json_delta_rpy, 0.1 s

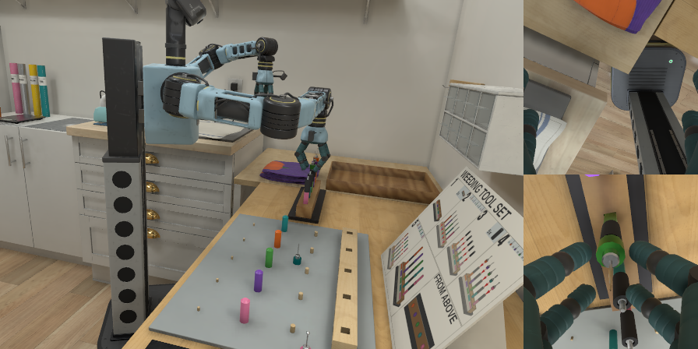R 489 -143 146, 0 0 -100, 81 -58 0, 26, tips 18 -21 131, 19 21 131, -19 20 131, -19 -20 131. L 393 225 299, 0 0 -100, 0 -100 0, 112, tips 19 66 131, 19 -66 131, -19 -66 131, -19 66 131. Base. Camera 66 -1250 466, 22 93 -29, 98 -21 6

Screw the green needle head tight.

{"right": {"position": {"x": 3.9, "y": -0.4, "z": 0.0}, "rotation": {"roll": 0.0, "pitch": 0.1, "yaw": 12.2}}}
